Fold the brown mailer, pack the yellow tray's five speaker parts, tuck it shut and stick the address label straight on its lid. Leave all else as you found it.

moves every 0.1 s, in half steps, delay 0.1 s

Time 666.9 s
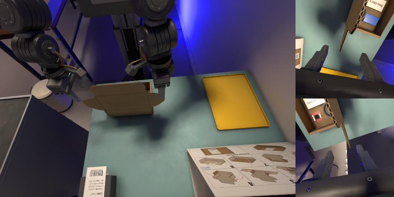C560 R428612319500600501500501400051e386518360 L503612321500600501492499600069e541520366

hold
hold
L498500501
hold
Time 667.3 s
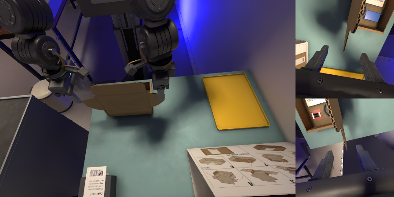C560 R429611318500600500504500400051e387518360 L504611320500600500497500600069e541519366

hold
hold
L501502502
hold
hold
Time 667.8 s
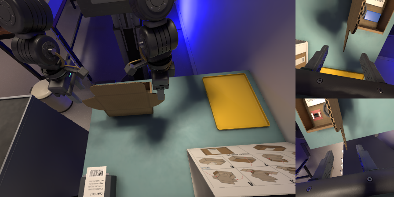C560 R428611318500600500503500400051e387518360 L503612320501600500497500600069e541520366

hold
R501528502500498500494 L500526503501500502475
R501558502 L499554506500498503500
R500574500 L501572504
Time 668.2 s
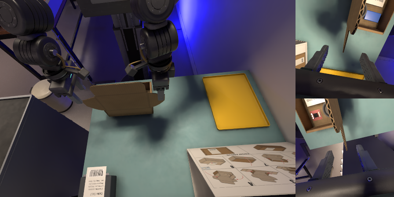C560 R428616318500600500504500400045e387521358 L503616321500600500496500600059e542523364

R500566497e491556480 L502564499
R500542500 L500540500
L498514501
L497498502499500498500
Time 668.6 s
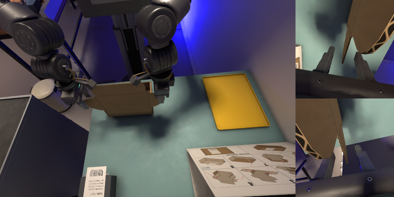C560 R429626318500600500504500400045e386529356 L503625321499600500496500600044e542528363

L500498503
hold
R502502499502500499460 L502500499500500500460
R499502498502500499460 L500500500500500500460
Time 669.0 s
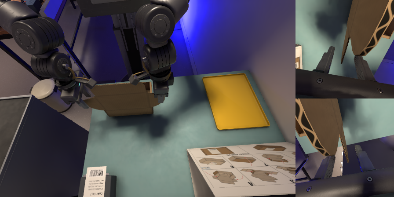C560 R429625318500600500504500400044e386529356 L504625321500600500496500600044e542528363

R500500500500500500460 L498500501500500500460
R498498501500500500471 L498500501500500500465
hold
R500500500500500500500
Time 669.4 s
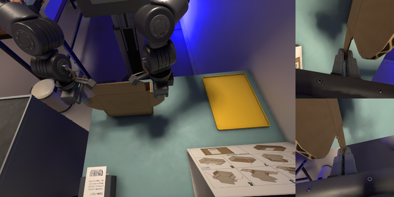C560 R429625318500600500504500400003e386529356 L503625321500600500496500600003e542528362

hold
hold
R500500503500506500500 L501500504500494500500
R500498507500516500500 L501500509500482500500
R502498513500532500500 L500500514500468500500
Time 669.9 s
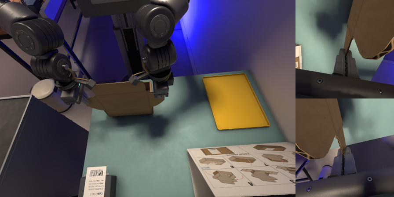C560 R429625319500600500500500400002e385529356 L503625322500600500491500600002e542528363

R504498519500548500500 L498500521500452500500
R506498525500560500500 L493500525501440502500
R508500529500568500500 L490500527503432500500
R512500528500570500500 L486500525503430500500
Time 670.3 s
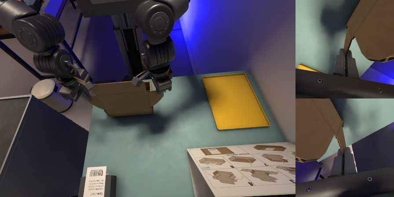C560 R430625323500600500463500407002e382531355 L502625326500600499455500589002e545530363

R516500526500572500500 L483500524501428502500
R519498523500572500500 L479500522500428500500e499504498
R521498522502572499500 L478500521500428500500
R524500520500572500500 L474500518500428500500
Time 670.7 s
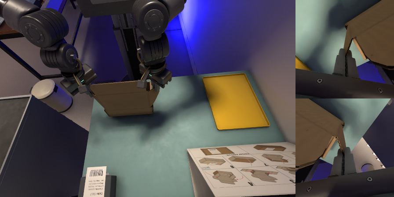C560 R433625328500600500424500435002e382534354 L499625330500600499418500558002e545532362

R525500519499572498500 L473500517498428501500
R527500518496570498500e516500498 L472502515497430502500
R527502518493566497500e518488502 L473504514492434503500
R524504517488560496500 L474506516488440504500
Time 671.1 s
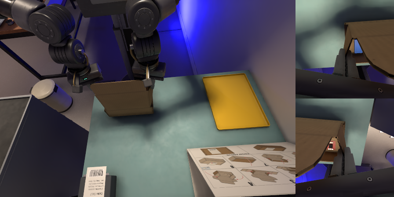C560 R438626331500600497403500477002e384534354 L493626333500600497401501514002e544534361

R521508519482552496500 L476510517481448504500
R515514524474538494500 L482516523472462502500
R506520530465520495500 L490522527464480501500
R500526532459506497500 L495528531458494500500e482500496
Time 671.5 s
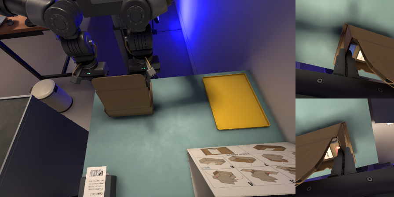C560 R441628335501598479400502503003e385536354 L490628337502598479401499487002e544537360

R500530532456502497500e540506498 L498532531456500500500e458492493
R501530529459500497500e563496502 L499530530460500499500
R500526524464500498500e578494506 L500528524466500497500e427508483
R500520514476500500500e562502505 L499520516477500499500e435506487
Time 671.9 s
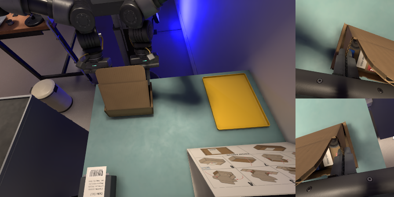C560 R441634340502587452400505503003e396536354 L490634342502587451401495488002e533537358

R500510507e534504503 L499512508489502498500
hold
hold
hold
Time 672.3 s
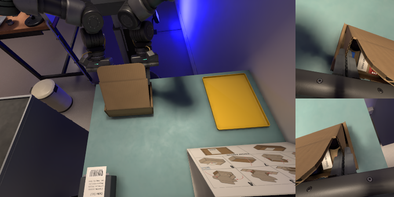C560 R441635341502585447400504503002e400536354 L490635343502584446401495488002e528537358

L500502503503500500540
L500500503503500500540
L500498503502500499540
L501496502500500500540
L501496502500500500540
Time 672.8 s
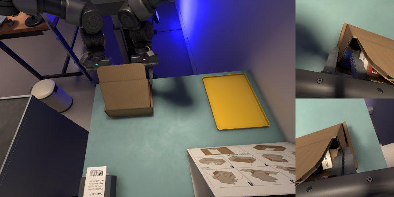C560 R441635341502585447400504503002e400536354 L489635344502585447401495488042e528536358

L502494503500500500540
L503476518502498499540e483464507
L505452535503496500532e468422520
L507422554504488502500e459390536
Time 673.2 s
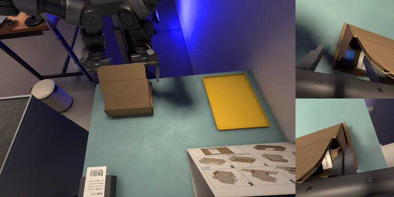C560 R441635341502585447400504503002e400536354 L490632346503585448401495488099e525529359

L506408567507476507500e466380549
L498412560512454516500e481390553
L488428542516432526500e499410550
L480440531518420529500
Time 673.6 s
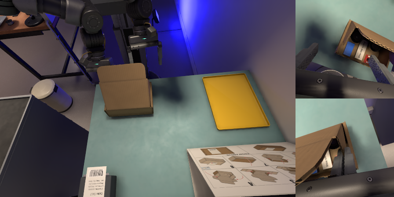C560 R441635341502585447400504503002e400536354 L490615357507588453406489467110e521508369

L477442519519418531500
L471450486520422532500e557482518
L463456448521426537500
L459466411521434537500
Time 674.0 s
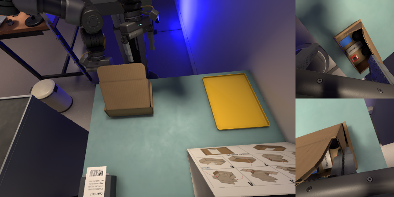C560 R441635341502585447400504503002e400536354 L485605358509595469440480422110e529503373

L459470390518440536500
R502502499499500498500 L456474382515444536500
L455478385514446534500e503536476
L459498411511454526500
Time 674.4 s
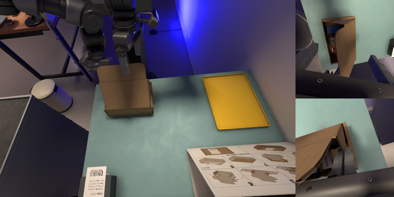C560 R441635341502585447400505503002e400536354 L477599337495598482482482403110e534510369

L466520445507466517500
L478538483503482508500
L487538506501492502500
L495526513
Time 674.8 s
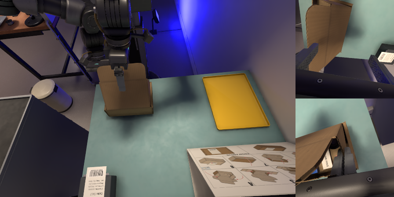C560 R441635341502585447400505503002e401536354 L471603328488598486504486401110e532516365

L497510507
hold
hold
R500500500500500500540
R500498500500500500540
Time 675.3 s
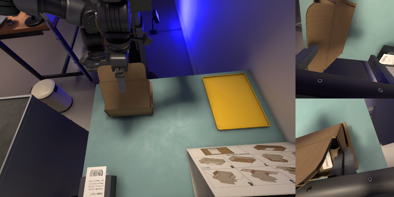C560 R441635341502585447400505503002e401536354 L471605330489598486504486401110e531517365

R500498500500500500540
R501498502500500500540
R500496503500500500540
R498492504500498500540
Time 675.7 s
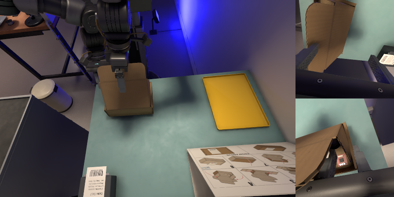C560 R441635341502585447400505503051e401536354 L471605329489598486504486401110e531517365

R486478512500496500540e493470507
R472462522502496503528e485448513
R441450524513494505500e430438515
R418452516526492506500e366448514
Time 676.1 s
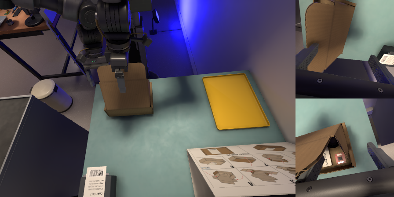C560 R437630344502585448400503501100e396528356 L471605329489598486504487401109e531517365

R399470488541492506500 L498500501
R400494463551494503500 L494502502
R431518431549494497500 L494510512500502497500
R472530409540496491500 L493522525
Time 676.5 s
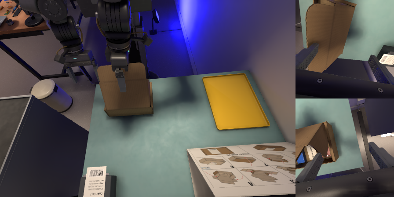C560 R419625341501596473400501497100e364528359 L470605330489598486504486401109e531517365

R506536395530498491500 L493534542498500497500
R520538390525498490500e540544477 L494544553495498496500
R526540391520498491500e562548473 L490556561493498493500
R528542397517498490500e581554472 L486566564493498493500
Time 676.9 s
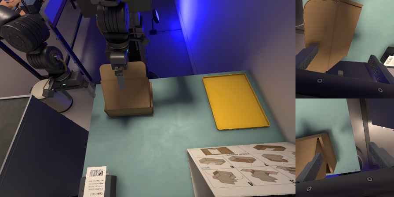C560 R420632321508599494400508496100e369537355 L469612338492598484504484401109e529520363

R555552436510500493500 L484576560493498493500
R588564479 L487582554493498493500e443540482
R612574509500500500500 L490588544493498493500
R616574516 L491588536490498493500
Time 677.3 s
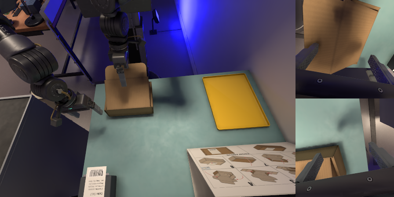C560 R431643310513599501401513496100e387549351 L466627349497598478504478402109e518528360

R609572519 L490586524491498494500
R593568520 L490580514492500496500
R565556523 L493560505490500497500
R541542523 L500542500486500498500
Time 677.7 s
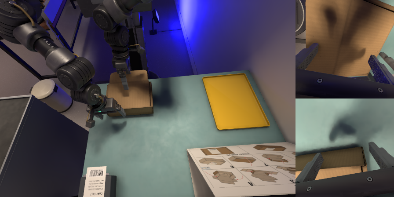C560 R451657314512599502401512496100e403560352 L465643353501596472504472404110e509540357

R519522516 L501526494484500499500
R509508509 L500526493484500499500
L500530493484500499500e467524501
L500536497486500500500e467528501
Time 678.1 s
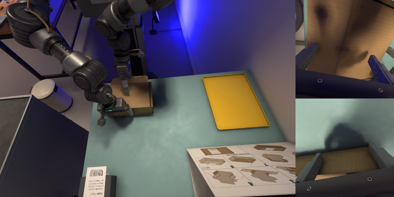C560 R455660316512599501401512496101e405562352 L464648353501593464503464407109e505544357

L501526512497500500500
L500512524509500499500
L500500532516500501500
L500494532516500501500
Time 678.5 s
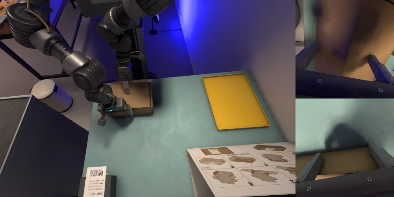C560 R455661317512599501401512496100e405562352 L464652355502593464503464407109e502547357

L501494519510500500500
L500498503
L500500486
L500500476
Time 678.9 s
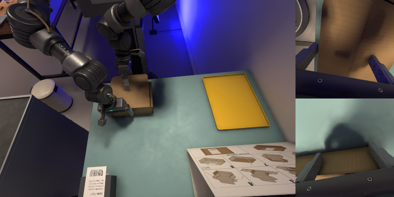C560 R455661317512599501401512496100e405562352 L464652358501595469503469405110e504546356

L503500476496500501500
L502500479487498499500
L502496479484498499500
L501490477487498499500
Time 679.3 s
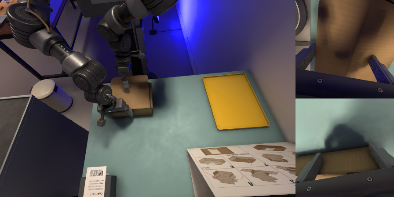C560 R455661316512599501401512497100e405562352 L464652356501594466503466406110e503546357

L502484472
L503484466
L503484463503498500500
L502484462507498500500
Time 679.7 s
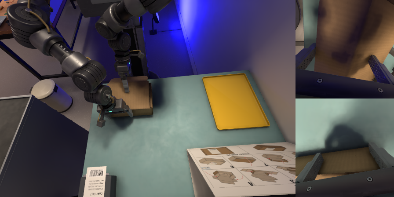C560 R455661315512599500401512497100e405563352 L464649352501592462503462408110e504544357

L504486460513498501500
L503490459516498501500e542488497
L502488462e527484500
L503486466e518486502
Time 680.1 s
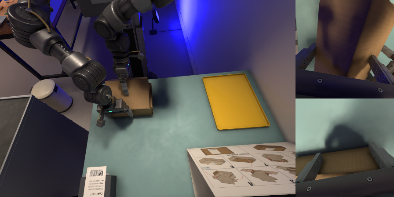C560 R455661316512599501401512498100e405563352 L465645347502595468503468405110e509540357

L501486477501500502500
hold
hold
hold
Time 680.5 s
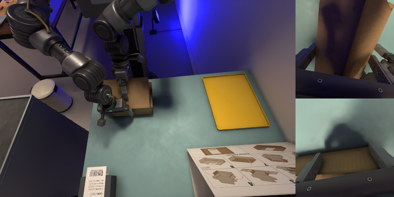C560 R455661316513599501401513497100e405562352 L465643343501595469503469405110e511539357

hold
L501496492482500498478
L504496488470500499500
L502502489487500499500
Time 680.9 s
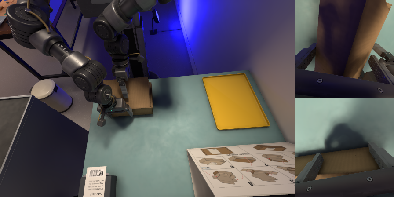C560 R455661316513599501401513497100e405562352 L465643342501592461503461408107e508539357

L501512492517498500500
L502514496533498501500
L502514503534500503500
L500516507533502501500
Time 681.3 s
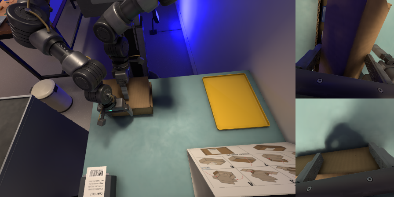C560 R455661317512599501401512496100e405562352 L465644341501596473504473404092e513541356

L500518510531500502500
L499514508523500501500
hold
L500508500
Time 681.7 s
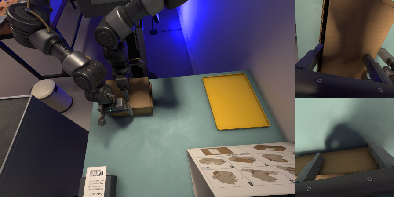C560 R455661317512599501401512496100e405563352 L465646342501599485504485401090e515543356

hold
hold
R500500500500500500460 L500510510501500502521
R500500500500500500460 L498514518
R500500500500500500460 L499516520510500500500e499508498
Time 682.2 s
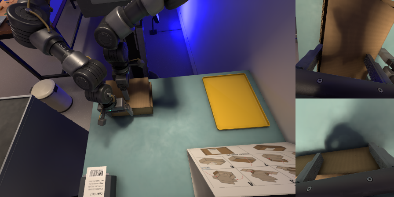C560 R455661317512599501401512496098e405562352 L465646343500599485504485401099e515543356

R496498498500498500460 L499512513520500501500e499510498
R484482487500498500460 L499504513523500501500e504502499
R467460474500500500462 L498494518516500501500e503498500
R449430470 L499472537513500501500
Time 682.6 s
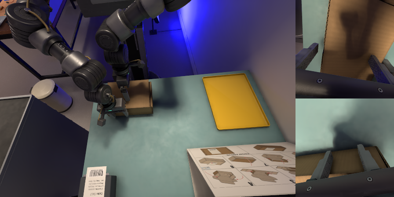C560 R454660316512599501401512496048e404562352 L465648345500600493504493400110e515544356

R439410472499504498500 L496458557510500500500
R441410461491518491500 L495470569507500500500
R453426447483538483500 L496500571
R472460436476554473500 L498532553
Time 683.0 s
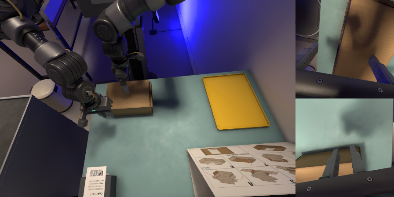C560 R443643308516599496401516503024e388550351 L465642356500600499504499400110e516541356

R488482428472564468500e415514504 L499546530
R497496426471568466500e432532504 L500538510
R500494427470570468500 L500516503
R496494429469572466500 L503476493501506502500
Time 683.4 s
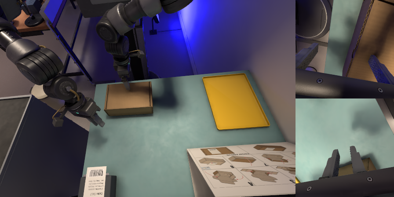C560 R440639294528591469416539538024e374554352 L464649361500600499504499400110e515546355

R493494431469570466500 L507448483500516503500
R489494429469570466500 L519444457496546505500e537444511
R492494430470570468500 L531462436492576506500
R490494431470570468500e522548499 L540476425490594510500
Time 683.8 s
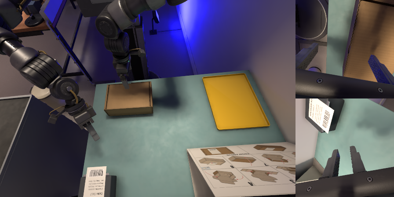C560 R438637282526577442446561558024e370562353 L466642358498600498491498400110e519539356

R491494435471566469500 L542482424490598510500
R492494447474556474500 L541486427490598510500
R492496461479542481500 L538486429488600511500e552482512
R495498479487524489500 L538484429488600511500e545484512
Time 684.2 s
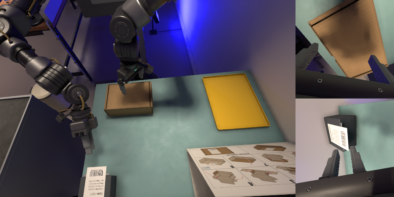C560 R436636269508559420491580559024e377572352 L474638342489599496427489432110e533534359

R498500494495510496500 L536484430487596509500e543498509
L532486441490582507500e535510505
L525490455492562506500
L514496478495534503500
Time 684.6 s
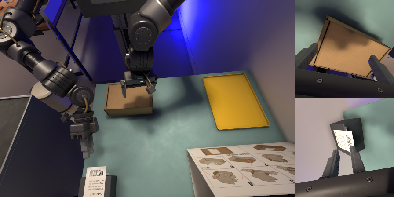C560 R435636267504556417498583556024e378573352 L481635329481598498403481486110e539534360

L504498492498514501500
hold
hold
hold
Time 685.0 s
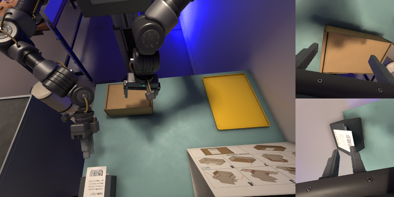C560 R436636267504556417498583556024e378573352 L482634327479598499402479496110e540534360

R501510494489488495500 L501500502500500500460
R502522489479476491500 L501500502500500500460
R498534487468466486500 L498500501500500500460
R498536487463460482500e459552519 L497500500500500500460
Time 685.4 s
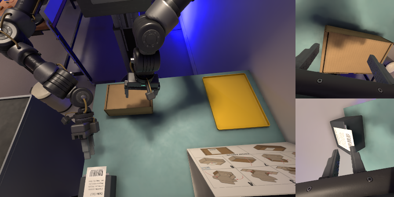C560 R436639266514549414496587549024e373576354 L482634327479598499402479496091e540534360

R495540486456454480500e472588527 L499500498500500500461
R498540487453450479500e495620538
R502534482458456483500
R512522472467468489500
